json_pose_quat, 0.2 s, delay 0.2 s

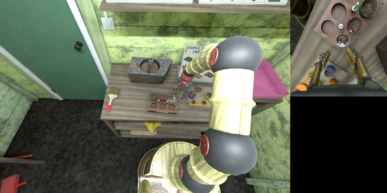R 554 -53 888, 0 1 -100, 80 61 1, 64. Base. Head 2 60. Camera 43 195 1718, 50 1 -86, 3 -100 0
{"arm": {"position": [0.554, -0.053, 0.888], "rotation": [0.004, -0.444, -0.896, -0.006], "gripper": 0.064}, "base": [0.000, 0.000, 0.000], "head": [0.031, 1.040]}

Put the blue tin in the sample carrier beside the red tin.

{"arm": {"position": [0.580, -0.156, 0.890], "rotation": [0.000, -0.420, -0.907, -0.002]}}
